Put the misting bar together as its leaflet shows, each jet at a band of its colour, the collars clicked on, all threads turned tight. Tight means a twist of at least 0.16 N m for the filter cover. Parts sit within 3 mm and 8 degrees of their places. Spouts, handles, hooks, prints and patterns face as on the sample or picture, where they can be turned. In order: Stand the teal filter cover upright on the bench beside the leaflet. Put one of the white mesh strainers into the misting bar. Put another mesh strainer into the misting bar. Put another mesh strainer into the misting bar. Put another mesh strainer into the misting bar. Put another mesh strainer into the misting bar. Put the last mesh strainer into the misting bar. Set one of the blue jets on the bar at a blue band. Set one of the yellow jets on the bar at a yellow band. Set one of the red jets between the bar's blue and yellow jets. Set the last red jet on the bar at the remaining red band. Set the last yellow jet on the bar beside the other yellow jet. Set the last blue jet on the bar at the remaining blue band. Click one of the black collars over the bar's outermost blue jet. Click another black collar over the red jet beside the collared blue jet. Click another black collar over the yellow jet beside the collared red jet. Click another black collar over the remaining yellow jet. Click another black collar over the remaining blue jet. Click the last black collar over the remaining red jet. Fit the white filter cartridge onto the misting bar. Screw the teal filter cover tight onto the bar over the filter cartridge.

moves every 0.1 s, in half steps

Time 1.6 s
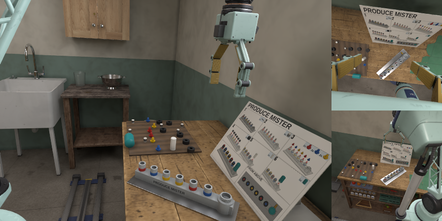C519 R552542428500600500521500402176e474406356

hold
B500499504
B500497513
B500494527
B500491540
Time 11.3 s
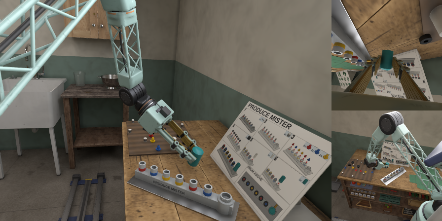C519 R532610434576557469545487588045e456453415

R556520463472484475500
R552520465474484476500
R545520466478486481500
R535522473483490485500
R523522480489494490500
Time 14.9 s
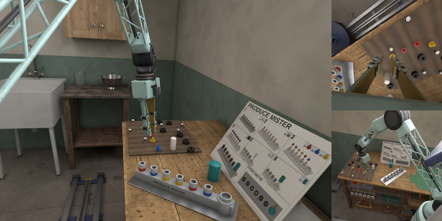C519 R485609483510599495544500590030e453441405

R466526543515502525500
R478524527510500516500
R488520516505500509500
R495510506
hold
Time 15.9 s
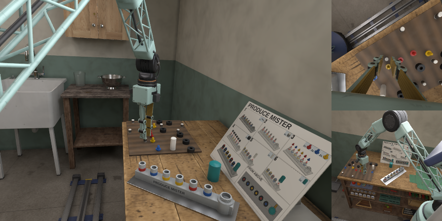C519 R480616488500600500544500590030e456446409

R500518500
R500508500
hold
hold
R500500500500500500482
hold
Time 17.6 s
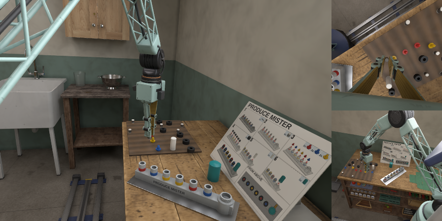C519 R487609477500600501544499590015e459439402

R556476407
R558478404
R555480405
R555482405
R556484403
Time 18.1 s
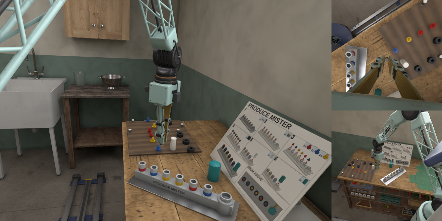C519 R502603452500600502544499590015e468428385

R558486404
R558488404
R558490404
R558492404
R558492404
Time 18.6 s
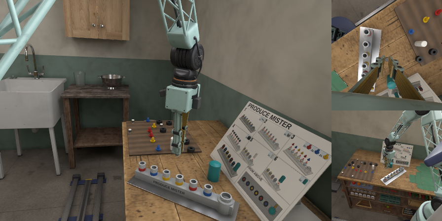C519 R517600426499600502544499590015e477421370

R558494404
R558496404
R558498404
R556502407
R553504414
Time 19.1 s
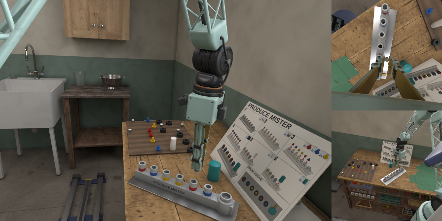C519 R533600402499600502544499590015e486417355

R543506430
R533508445
R522510464
R515508478
hold
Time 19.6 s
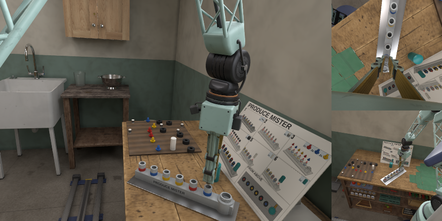C519 R540601390500600500545500590015e492417349

hold
R500500500
hold
R500502500
R498508499
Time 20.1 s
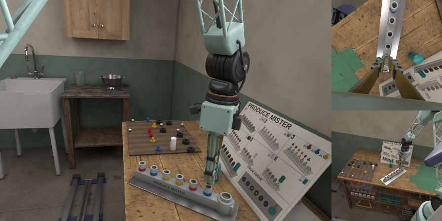C519 R540602390500600500544500590015e492417350

R499514497
R499516497
R500518500
R500518500
R500516500500500500510
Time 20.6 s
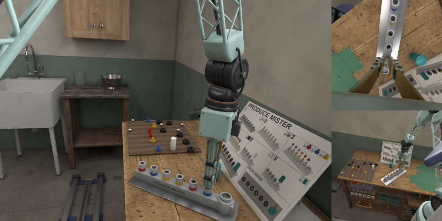C519 R539606390500600500544500590015e494419352

R500508500500500500508
hold
R500500500
hold
hold
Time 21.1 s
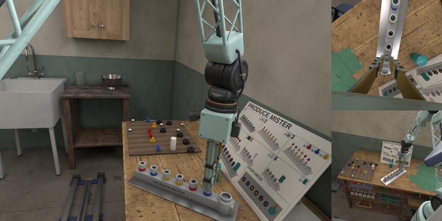C519 R539607390500600500544500590023e495420352

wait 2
R498494504
R492486512500500500507
R478484532
R465490554
R452496575
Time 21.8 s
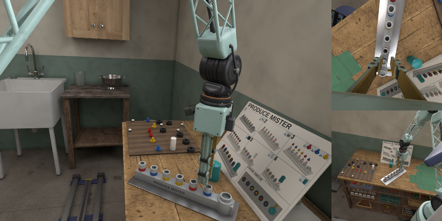C519 R535604396500600500545500590030e490419355

R442500587
R439502593502500501500
R439504593
R439504593
R437506594
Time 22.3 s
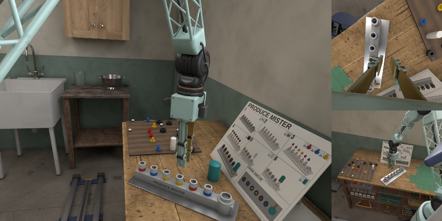C519 R519605420501600499545501589030e480422369

R437508594
R438508595
R438506595
R437508592
R439508593
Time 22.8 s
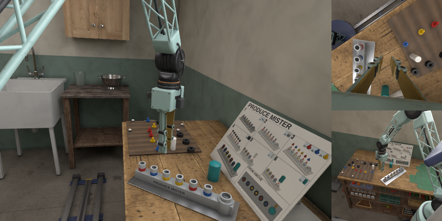C519 R502606444501600498545501589030e469427383

R439510593
R439510593
R438508595
R439510593
R439512593
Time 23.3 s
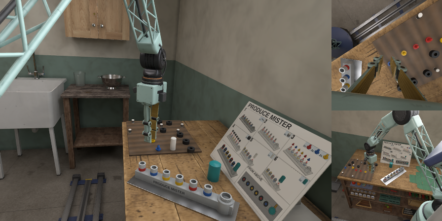C519 R486609469501600498545501589030e459435397

R439512593
R438510595
R439510593
R442510592
R444512588
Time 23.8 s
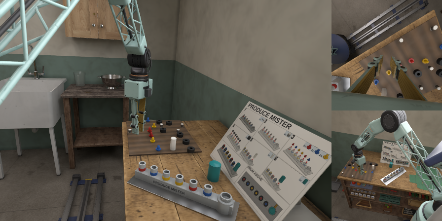C519 R469611493500600498545501589030e449446411

R446510583
R456508568
R467508553
R480506537
R487504523
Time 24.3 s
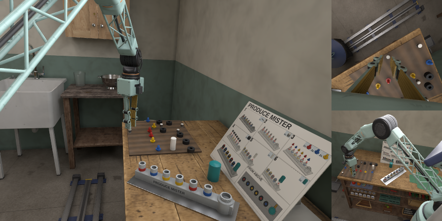C519 R458613509500600498545501589030e442455419

R495500511
hold
hold
hold
R501510498
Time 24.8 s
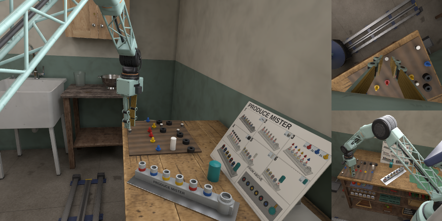C519 R457613511500600500545500589030e442455420

R503520499
R503524499
R500516500
R500508500
hold
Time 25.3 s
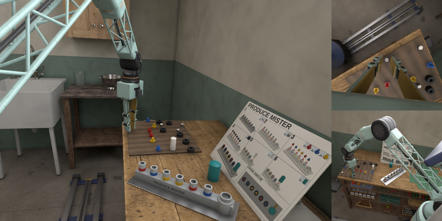C519 R457618511500600500545500589030e443457421

hold
R498500499500500500482
hold
R500502500
hold
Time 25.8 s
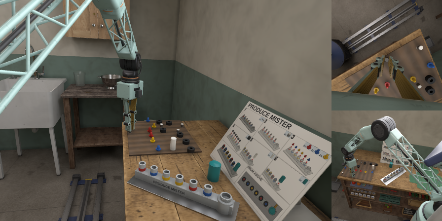C519 R457618511500600500545500589015e443458421

hold
hold
R500502500500500500495
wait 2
R502494496
R507486490
R518480471
R529480450
